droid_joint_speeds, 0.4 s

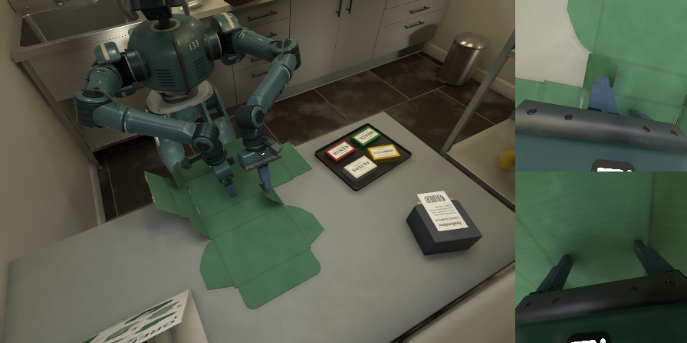R joints 103 14 -111 75 -68 70 145, 525 -24 816, 0 13 -99, -100 0 0, 100. L joints 99 16 -99 69 -99 73 57, 631 68 864, 41 1 -91, 1 -100 0, 0. Torso joints 247. Base. Camera 1105 -163 1542, -60 26 -76, 45 89 -5

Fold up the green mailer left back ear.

[0.00, 0.00, 0.00, 0.00, 0.00, 0.00, 0.00, 0.09, -0.02, -0.07, -0.04, -0.04, 0.00, -0.04, 0.04, 1.00, -0.001, 0.000, 0.000, 0.000]
